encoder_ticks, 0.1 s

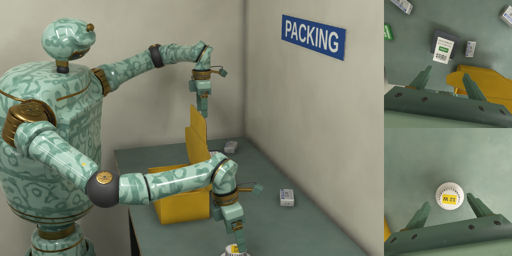R joints 75 27 -61 64 93 -100 35, 649 -221 69, 19 9 -98, 43 -90 0, 88. L joints 120 61 -96 108 145 -121 111, 459 309 263, 0 0 -100, 37 -93 0, 74. Torso joints 288. Base. Camera 787 -1404 782, -20 93 -32, 98 20 -2
2900,2359,1354,2778,3108,911,2446,88,3408,2741,954,3275,3695,670,3307,74,288,0,0,2048

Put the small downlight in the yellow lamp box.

2891,2357,1354,2772,3097,925,2438,88,3408,2740,954,3275,3694,670,3307,74,288,0,0,2048
